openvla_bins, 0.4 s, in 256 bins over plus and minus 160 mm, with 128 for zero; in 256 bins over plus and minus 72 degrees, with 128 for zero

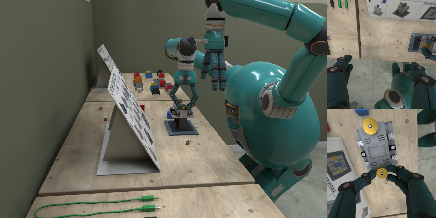R 82 -17 1065, -3 95 33, 100 4 -2, 24, tips 0 -20 145, 12 21 147, -12 20 147. L 147 -91 811, -3 95 32, -14 -32 94, 126, tips 0 75 145, 12 -74 147, -12 -74 147. Base. Camera 443, 3 -95 -32

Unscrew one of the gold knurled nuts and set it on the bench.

129 128 128 126 212 157 47 128 128 128 128 128 128 128 128 128 128 128 128 128 128 128 255 128 128 128 128 128 128 128 128 128 128 128 128
